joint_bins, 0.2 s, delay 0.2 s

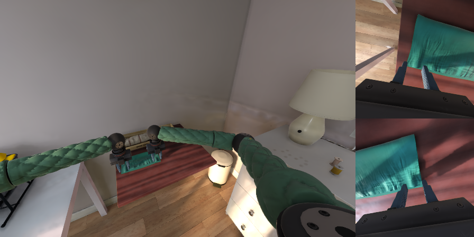R joints 61 44 -71 106 69 -94 61, 742 -187 25, 0 0 -100, -4 -100 0, 38. L joints 80 30 -95 100 79 -82 70, 748 18 28, 0 0 -100, -3 -100 0, 38. Torso joints 663. Base. Camera 147 -43 650, 79 -39 -48, -45 -89 0

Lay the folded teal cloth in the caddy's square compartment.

132 112 127 114 127 126 132 154 133 144 130 135 134 125 118 88 129 128 128 128
